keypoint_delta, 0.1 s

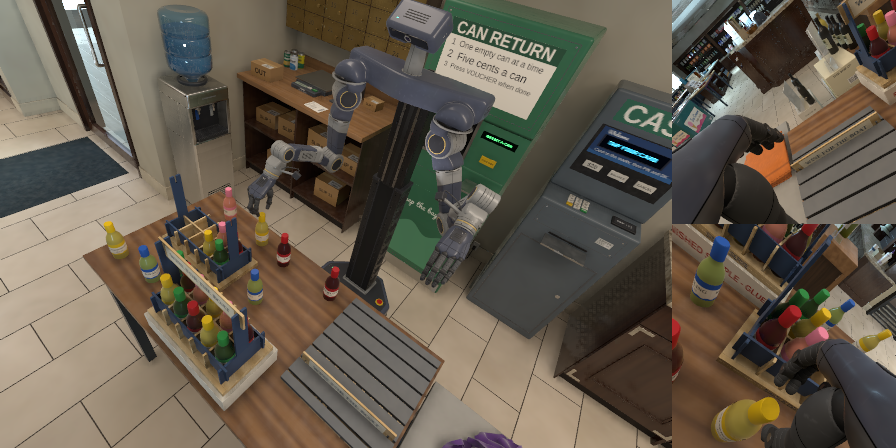R -156 850 954, 0 100 0, -63 0 -78, 40, tips 15 19 125, 24 74 126, 6 74 125, -10 40 66, -22 40 59. L 377 666 580, -15 97 -19, 59 24 77, 96, tips 15 12 123, 21 -106 124, 4 -106 125, -13 -107 122, -28 -104 102. Base. Camera 1013, 11 67 73, 99 -15 0

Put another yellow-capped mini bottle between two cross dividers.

R500519500502501503497501496t500500500i500501500r500500500l500500500 L500500500 B500500500
